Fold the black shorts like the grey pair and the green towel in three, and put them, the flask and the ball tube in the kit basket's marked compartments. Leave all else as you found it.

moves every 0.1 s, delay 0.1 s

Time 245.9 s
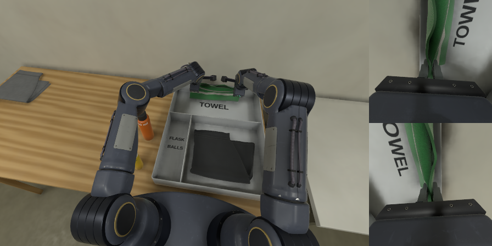C555 R570667422508585553512447584011e565577323 L515667430508585553487553416011e457601343 E508555

R498505486495500501500 L498505486496500501500
R498505485495500501500 L498505485496500501500
R497506485496500500500 L497506485495500501500
R497506486495500500500 L497506486494500500500
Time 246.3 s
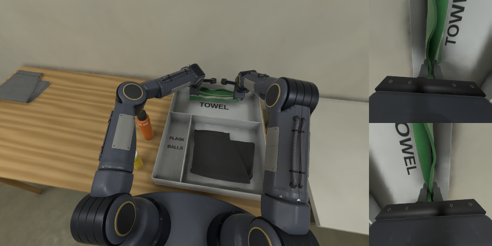C555 R570669417507588547513452587011e565576322 L515669425507588548487548413011e455600344 E508555

R497507486494500501500 L497507486494500500500
R498508486494500501500 L497508486494500501500
R498509486494500501500 L498509485493500502500
R498508487493500501500 L498508486493500501500
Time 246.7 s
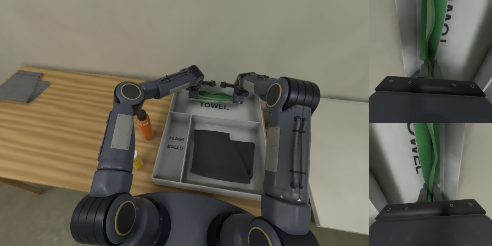C555 R569673411506591540513460591011e566576322 L514673419506592540486540410011e454601344 E508555

R498508487493500501500e499506503 L498509487494500501500
R497509488494500501500e498506503 L497509488494500501500
R497509488494500501500e499507504 L498509489494500501500
R499509489494500501500 L498508490494500501500
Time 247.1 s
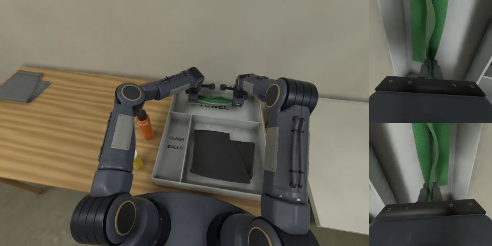C555 R568677407505595532514468594011e566577323 L513677415505595532486532406011e454603344 E508555

R499509490494500501500 L498509491494500501500
R498508492495500501500 L498508492495500501500
R498507493495500501500 L498508492496500501500
R499507493496500501500 L499507492496500501500
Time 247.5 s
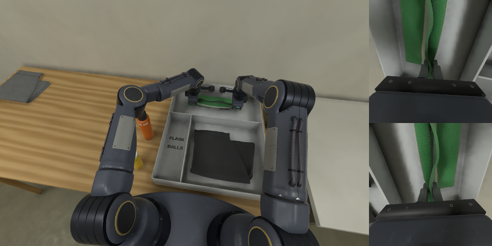C555 R567680404504597525514475596011e566579323 L512680412504597526485526405011e455605344 E508555

R499508493496500500500 L499507493496500500500
R499507494496500500500 L499507494496500500500
R499507495496500501500 L498507495496500501500
R499507495496500501500 L499507495496500501500
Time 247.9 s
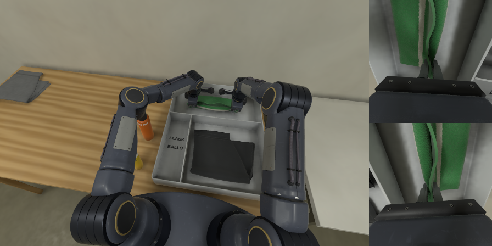C555 R567684402503598519515481597011e566582325 L512684410503598520485520403011e456607344 E508555

R499507494496500500500 L499507495497500501500
R499505496497500500500 L499506496497500500500
hold
R500501498
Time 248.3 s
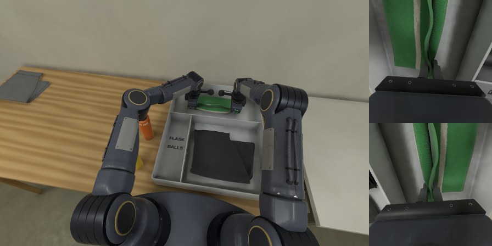C555 R567687400502599515515485598011e566585326 L512687409503599516485516402011e457609344 E508555

hold
hold
R500499497500500500540 L499499497500500500540
R499499496499500500540 L499499495499500501540
R499499495498500500540 L499499495498500501540
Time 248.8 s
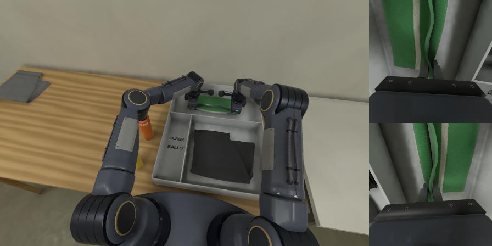C555 R567687400502599515515485598011e566584325 L512687408502599515485516402011e457609344 E508555

R499499495498500501540 L499499495498500500540
R499499495499500501535 L499499495498500500531
R499499495499500500500 L499499495
R498498495499500500500 L500499494499500500500
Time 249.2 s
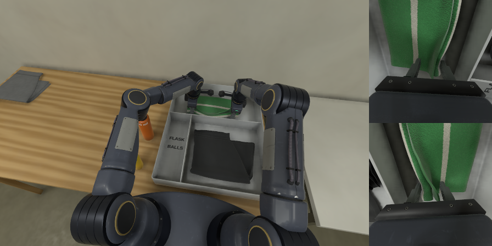C555 R566687398502599513515487598055e566584325 L512687406502599513485513402051e457609344 E508555

R499498495498500500500 L499499495499500500500
R499499495 L499499495498500501500e502506500
R499499496499500500500 L499499495
hold
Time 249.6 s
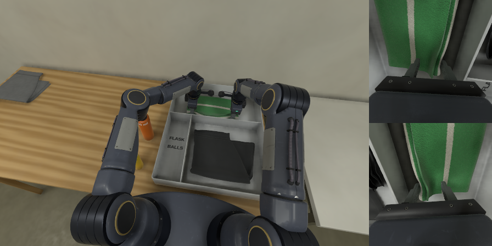C555 R566687396502599511515489598055e566583325 L511687404501599511485511402055e456610344 E508555

hold
hold
hold
R499494494 L499493494
R498487490499499500500 L498487490500500499500
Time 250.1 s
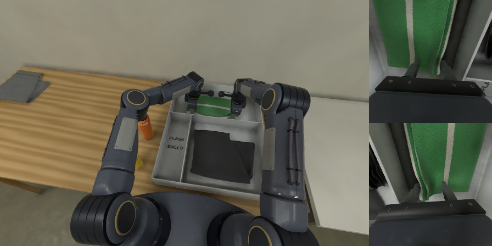C556 R566686396502599511515489598055e566582324 L511686404501599511485511402055e455609344 E508555

R498482491 L498482491
R499480495500500500500 L498481495
R500478498 L500478498
R500476498 L500476499
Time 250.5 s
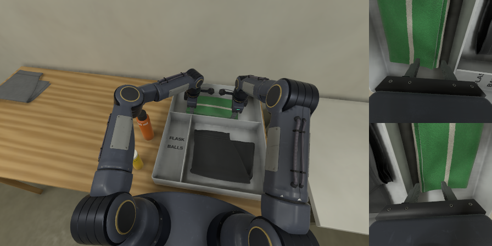C555 R566678394502599510514489598055e567576322 L511678402502599511485511402055e452603344 E508555

R500474498 L500474498
R500473499500500500540 L500473498499500500528
R500473498500501500540 L499472498
R500475497500502500540 L498472497e499489498
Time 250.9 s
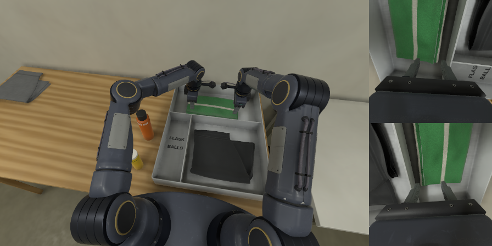C555 R566667393502599510515490598055e567570319 L511668401502600510485510402055e452597343 E508555

R501475495500503500540 L494470494e494487498
R503476493500504501540 L490469492499500500500e491486497
R505476491500505501528 L484468489498500501500e486484495
R508476489500506501500 L481467487
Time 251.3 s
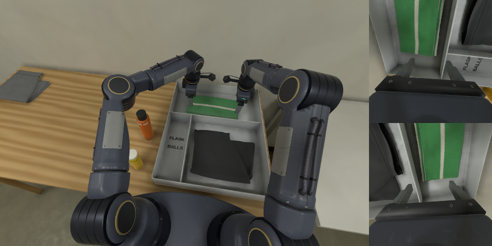C555 R567657391501599510520490597109e568564314 L507655399501600508485509401083e447591341 E508555

R509476486500506500500 L477467484499501500500
R510477484500506500500 L474469483498501500500
R509478484500505500500 L472473482
R509480484500505501500 L472479482498500501500
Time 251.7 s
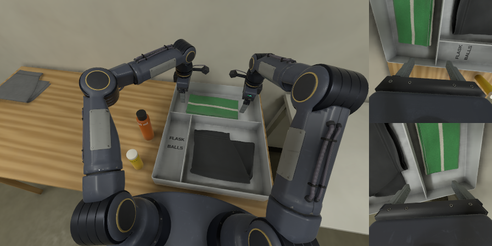C555 R571648386502599510528489595109e570556308 L497642392501600507484507402083e437581337 E508555

R509481483500506501500 L472485482498500500500
R508483482500508501500 L474490482498500500500e475493489
R507484482500508501500 L473493483e475495489
R507484482500508501500 L473494483499500501500
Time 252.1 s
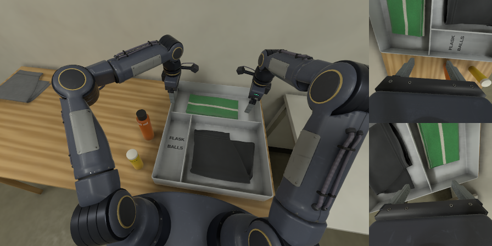C555 R575641379501599511538490592109e572550301 L486638385501600505484505401083e425577331 E508555

R507484481500508501500 L472495483498500501500
R506486480500508501500 L473495482
R506488480500507500500 L474496484
R506489480500507500500 L474497484499500500500
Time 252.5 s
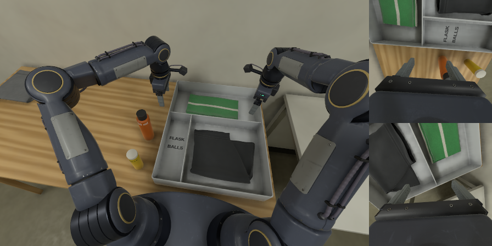C555 R578635371502599511548490587109e573544293 L474636378500600503484503401083e416573324 E508555

R505490481500506501500 L476498485
R505491482499506501500 L477498485499500500500e482497486
R504492483499505501500 L478498486
R504493483500505500500 L478498487499500500500
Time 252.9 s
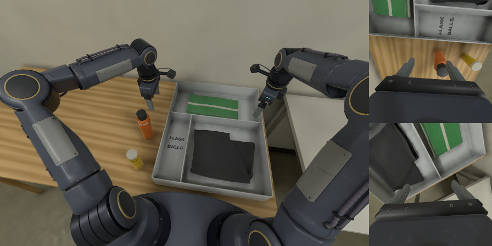C555 R580632364501600510556491583109e574541287 L465636373501600502484502401083e408570317 E508555

R504494483500505500500 L479498487499500500500
R504494484500505500500 L480498487
R504495485500504501500 L481499488499500500500
R503495485500504501500 L482499489
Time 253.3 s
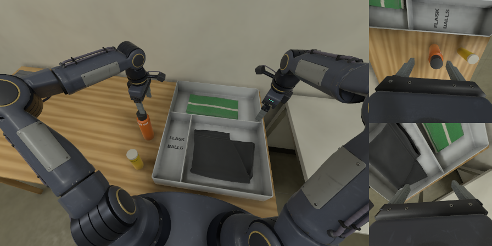C555 R581630358501599510561491578109e575538281 L456635368501600501484501401083e402568310 E508555

R502497490 L489499493499500501500
hold
hold
hold
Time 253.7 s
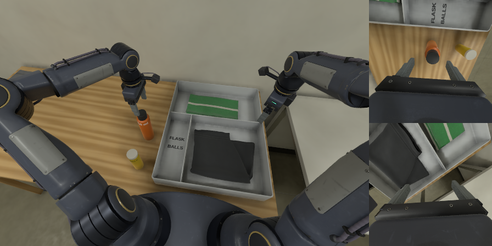C555 R582629356501599510563492577109e576537279 L453635366500600500484500401083e401567308 E508555

hold
hold
L500505497500500500507
L499511497e495507501
L498515496e494509502
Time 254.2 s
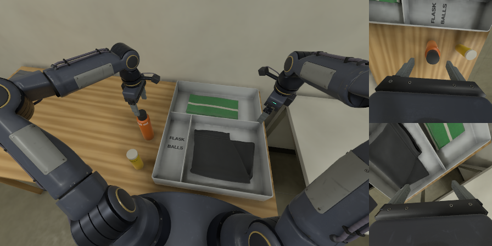C555 R582629356501600510563492577109e576537279 L453637366500600500484500401083e401568309 E508555

L498517496
L499519497501500500500
L500522498
L500524499
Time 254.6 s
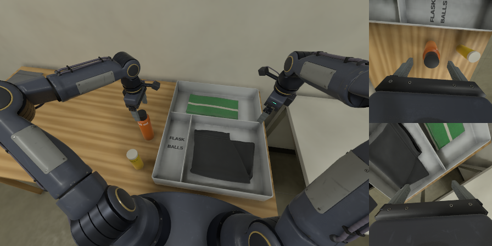C555 R582629356501600510563492577109e576537279 L452644365500600500484500401090e399571310 E508555

L500525499
L500524499
L500523499e497515508
L501521499
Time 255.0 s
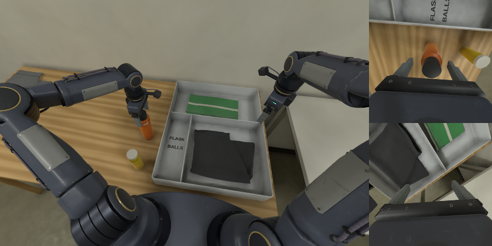C555 R582629356501600510563492577109e576537279 L452655365500600500484500401090e398576312 E508555

L500519499
L500516499
L500513499
L500507499
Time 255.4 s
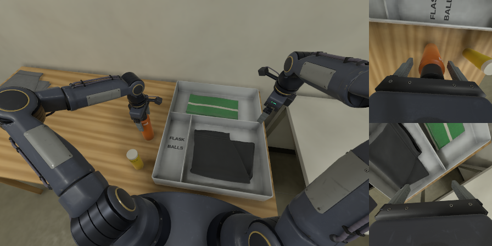C555 R582629356501600510563492577109e576537279 L452662365500600500484500401090e398579314 E508555

hold
hold
L501499499500500500474
hold
hold
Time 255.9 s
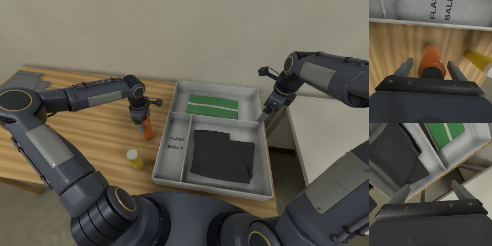C555 R582629356501600510563492577109e576537279 L453664365500600500484500401090e398580315 E508555

L500499499
hold
hold
L500499499500500500460
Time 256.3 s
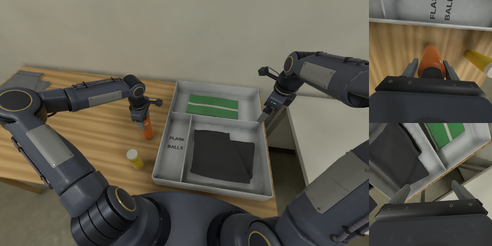C555 R582629356501600510563492577109e576537279 L452664365500600500484500401064e398580315 E508555

L500499499500500500460
L500499499500500500490
L500499499500500500490
L500499499500500500490
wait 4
L500492499
L500485499
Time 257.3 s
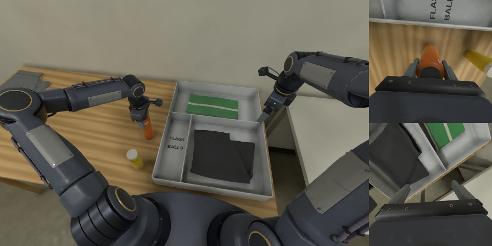C555 R582629356501600510563492577109e576537279 L452664365500600500484500401058e398580315 E508555

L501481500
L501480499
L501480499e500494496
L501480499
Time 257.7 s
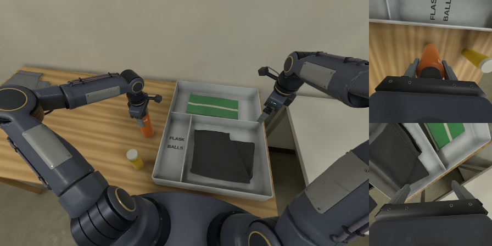C555 R582629356501600510563492577109e576537279 L453657365500600500484500401058e398576312 E508555

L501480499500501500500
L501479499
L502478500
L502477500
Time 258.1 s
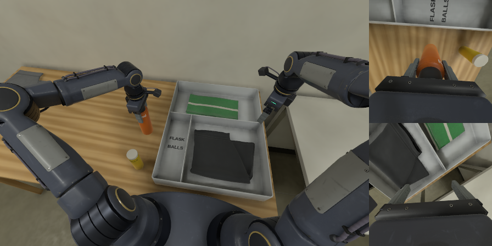C555 R582629356501600510563492577109e576537279 L453650365500600500483500401058e399573311 E508555

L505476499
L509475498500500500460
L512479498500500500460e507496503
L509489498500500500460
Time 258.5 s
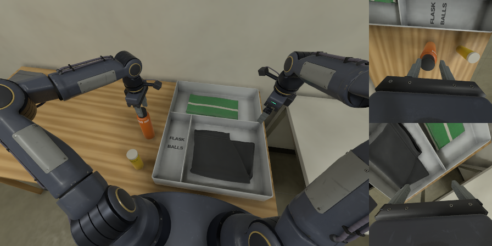C555 R582629356501600510563492577109e576537279 L456639365500600500483500401048e402568310 E508555

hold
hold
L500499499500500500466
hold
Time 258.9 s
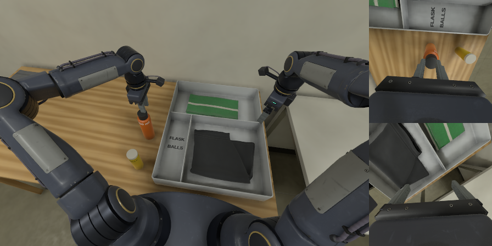C555 R582629356501600510563492577109e576537279 L457637365500600500483500401013e402568310 E508555

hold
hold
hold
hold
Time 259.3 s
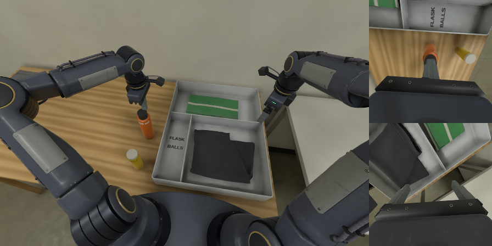C555 R582629356501600510563492577109e576537279 L457637365500600500483500401000e402568310 E508555

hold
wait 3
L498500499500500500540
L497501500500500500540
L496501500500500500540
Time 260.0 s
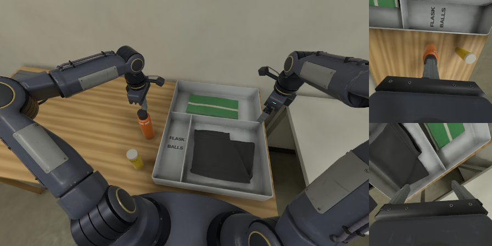C555 R582629356501600510563492577109e576537279 L457637365500600500483500401000e402568310 E508555

L496501500500500500540
L496501500501500500540
L496501500501500500540
L496501500500500500540
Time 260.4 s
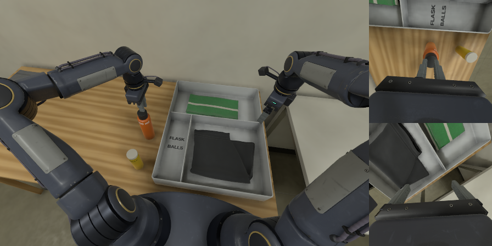C555 R582629356501600510563492577109e576537279 L455638366500600500483500401032e401569309 E508555

L496501500500499500540
L497501500500499500537
L497500500
L498500500
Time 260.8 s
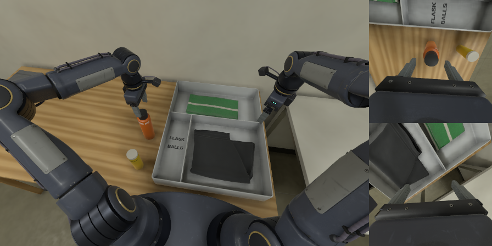C555 R582629356501600510563492577109e576537279 L454639366500600500484500401082e400569309 E508555

L499500499
hold
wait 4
L501499499
hold
